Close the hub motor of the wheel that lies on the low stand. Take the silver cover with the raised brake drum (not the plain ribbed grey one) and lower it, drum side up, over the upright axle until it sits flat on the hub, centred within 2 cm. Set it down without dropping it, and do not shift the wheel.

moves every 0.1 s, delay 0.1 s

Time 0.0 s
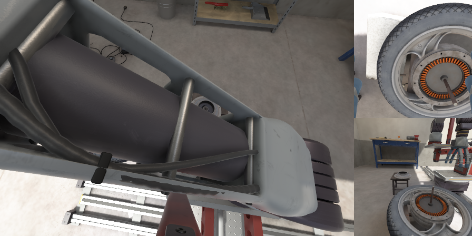C569 R422651276499600500401499514126t518426647i518574647m482574647r482426647e463504267

hold
R503501504
R509503511
R517505521500499500500
R525507531
R532508537500499500500
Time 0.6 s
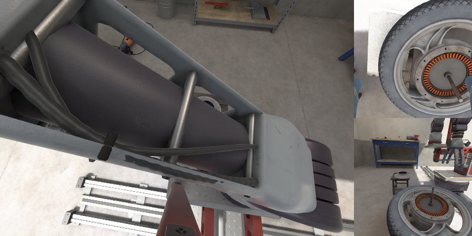C569 R426652281499600500401499514126t518426647i518574647m482574647r482426647e464504270

R536510540500498500500
R539510540
R541511540500498500500
R542510539
R543510538500499499500
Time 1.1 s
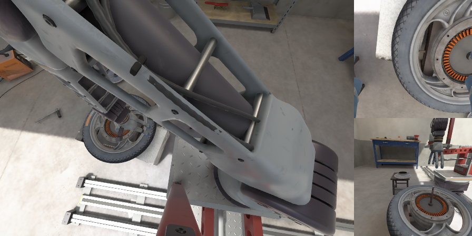C569 R446657301499600500401499511126t518426647i518574647m482574647r482426647e470504287

R544510536500498499500
R545510534
R546510533
R547510532500499500500
R548511530500498500500
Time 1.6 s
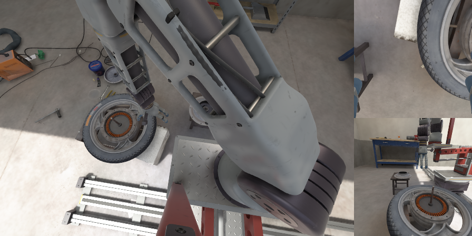C569 R468662319500600500400500509126t518426647i518574647m482574647r482426647e480507306

R549510529
R550511527500498500500
R551511526
R551511523500498500500
R552511522
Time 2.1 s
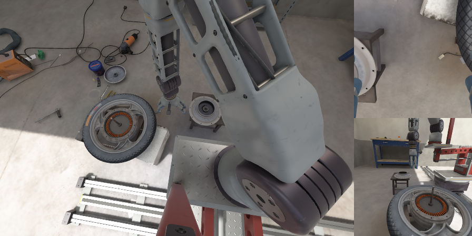C569 R493668333500600500400500506126t518426647i518574647m482574647r482426647e497511324

R552513521500498500500
R552513520
R552514518500498500500
R552516517
R552519515
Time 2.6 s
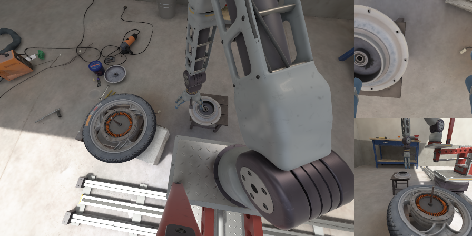C569 R520674343500600500400500502126t518426647i518574647m482574647r482426647e519517338

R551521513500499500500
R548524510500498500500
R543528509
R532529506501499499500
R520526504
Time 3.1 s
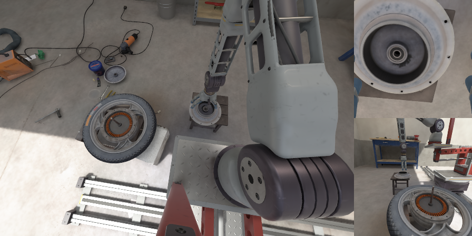C569 R546688349500600500400500500126t518426647i518574647m482574647r482426647e546531349

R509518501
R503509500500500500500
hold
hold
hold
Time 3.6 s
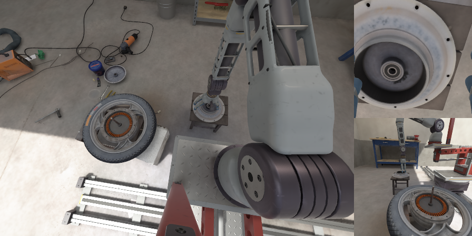C569 R548693349500600500400500500126t518426647i518574647m482574647r482426647e548536350

R504501504
R509503508
R515505512
R517506514
R518507516
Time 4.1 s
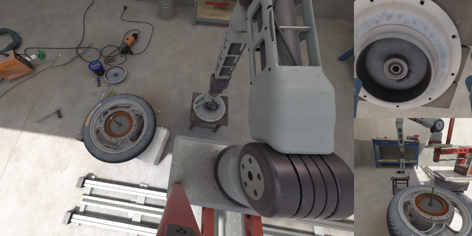C569 R552694353500600500400500500126t518426647i518574647m482574647r482426647e551537351

R517510515
R511514510
R506518505
R502516502
R500513500
